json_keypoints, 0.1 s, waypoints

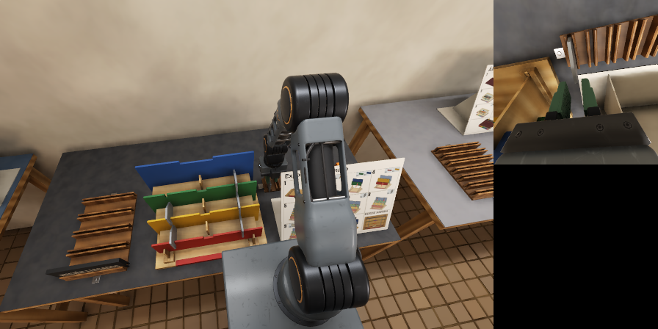R 457 -18 109, -6 0 -100, 0 -100 0, 22. Base. Camera 12 154 848, 57 -10 -81, -17 -99 0
{"arm": {"points": [464.3, -17.6, 228.6, 457.4, 3.1, 108.8, 457.5, -38.4, 108.8]}, "base": [0.0, 0.0, 0.000]}

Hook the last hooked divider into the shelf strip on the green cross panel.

{"arm": {"points": [463.4, -17.1, 221.1, 457.5, 3.1, 101.1, 457.7, -38.4, 101.3]}, "base": [0.2, 0.0, -0.001]}
